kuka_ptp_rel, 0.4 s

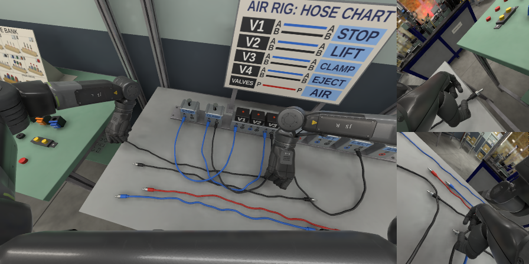R joints 88 60 -113 115 -70 86 57, 251 -277 894, 0 0 -100, -99 13 0, 9, tips 18 30 106, 18 65 108, 6 43 74, -10 40 66, -22 40 60. L joints 89 39 -114 80 -81 102 10, 419 317 891, 0 0 -100, 86 -50 0, 9, tips 18 -30 106, 18 -65 108, 6 -43 74, -10 -40 66, -21 -39 59. Torso joints 346. Base. Head 0 54. Camera 70 -1 1427, 58 0 -82, 0 -100 0

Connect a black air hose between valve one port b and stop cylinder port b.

R: PTP_REL {A1 -2.83, A2 -1.60, A3 -1.88, A4 -2.59, A5 -2.10, A6 -3.34, A7 -1.75}
R: GRIP(9.7)
L: PTP_REL {A1 -1.01, A2 -0.98, A3 -1.92, A4 -2.07, A5 0.87, A6 -2.69, A7 0.42}
L: GRIP(9.9)
